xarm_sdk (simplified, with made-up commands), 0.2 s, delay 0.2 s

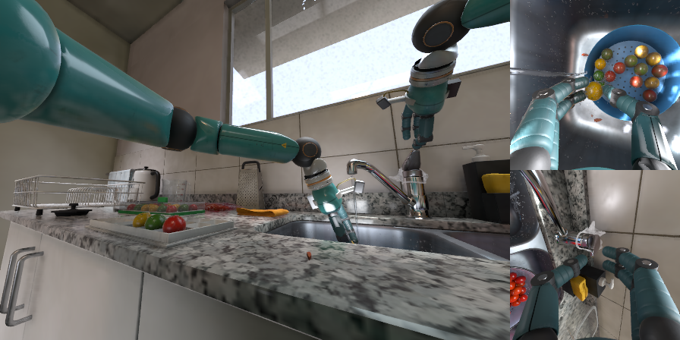R 718 -111 372, 82 0 -57, 57 -1 82, 21, tips 0 -20 145, 12 19 147, -12 19 147. L 635 53 122, 29 -32 -90, -96 -7 -28, 20, tips 0 19 145, 12 -16 145, -12 -20 146. Base. Head 29 -9. Camera 165 41 228, 86 48 15, 49 -87 0
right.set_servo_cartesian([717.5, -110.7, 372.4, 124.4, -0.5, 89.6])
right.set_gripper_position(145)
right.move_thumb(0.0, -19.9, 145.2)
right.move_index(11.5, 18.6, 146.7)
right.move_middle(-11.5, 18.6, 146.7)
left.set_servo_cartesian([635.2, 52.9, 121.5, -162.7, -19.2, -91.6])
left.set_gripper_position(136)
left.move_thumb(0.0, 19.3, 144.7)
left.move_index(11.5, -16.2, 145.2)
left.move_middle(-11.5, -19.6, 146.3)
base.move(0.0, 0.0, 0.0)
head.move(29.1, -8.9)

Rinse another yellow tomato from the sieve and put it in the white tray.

right.set_servo_cartesian([717.6, -110.8, 372.4, 124.5, -0.5, 89.6])
right.set_gripper_position(147)
right.move_thumb(0.0, -19.6, 145.2)
right.move_index(11.5, 18.3, 146.3)
right.move_middle(-11.5, 18.3, 146.3)
left.set_servo_cartesian([581.9, 107.9, 178.9, -166.4, -15.5, -91.2])
left.set_gripper_position(37)
left.move_thumb(0.0, 15.5, 143.6)
left.move_index(11.5, -15.2, 144.8)
left.move_middle(-11.5, -14.3, 144.6)
base.move(0.0, -0.1, 0.0)
